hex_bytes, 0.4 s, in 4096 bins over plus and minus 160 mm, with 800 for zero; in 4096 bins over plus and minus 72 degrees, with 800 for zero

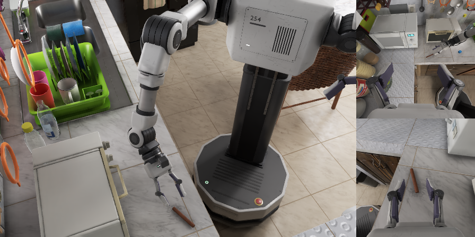R -13 926 505, 46 58 -68, -83 0 -56, 49. L 337 492 463, -74 59 -34, -35 10 93, 96. Camera 997, 0 74 67, 100 0 0

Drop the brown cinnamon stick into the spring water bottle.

7657F38DB7FC80B7FA9C4800800800800800800000
